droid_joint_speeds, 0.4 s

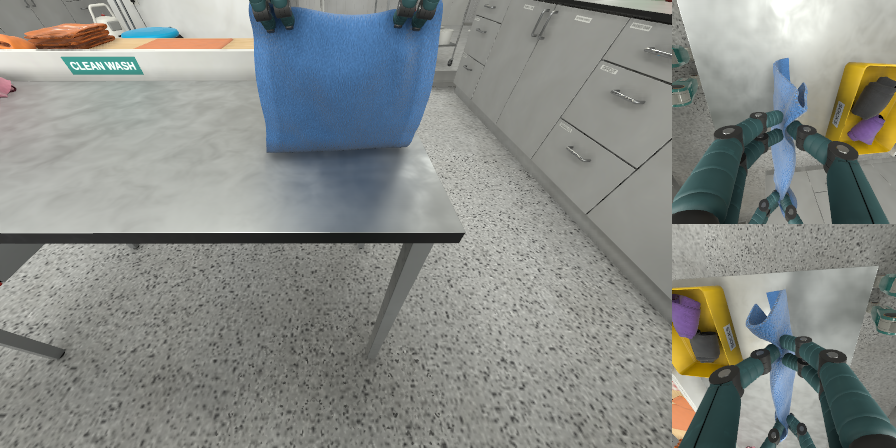R joints 116 45 -107 84 113 -60 -126, 552 -87 1001, 17 10 -98, -99 0 -17, 0, tips 0 -12 147, 12 3 147, -12 4 147. L joints 116 43 -106 80 114 -61 -127, 555 69 1001, 15 -11 -98, 99 0 15, 2, tips 0 11 147, 12 -9 148, -12 -7 147. Torso joints 482. Base. Head 0 48. Camera 187 0 1036, 67 0 -74, 0 -100 0

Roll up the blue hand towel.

[-0.02, 0.04, -0.08, 0.25, -0.02, 0.10, 0.15, 1.00, 0.000, 0.000, 0.000, 0.000, 0.000, 0.000, 0.000, 0.000, 0.000, 0.00, 0.05, -0.10, 0.30, -0.04, 0.14, 0.19, 1.00, 0.000, 0.000, 0.000, 0.000, 0.000, 0.000, 0.000, 0.000, 0.000, 0.000, 0.000, 0.000, 0.000, 0.00, 0.00]
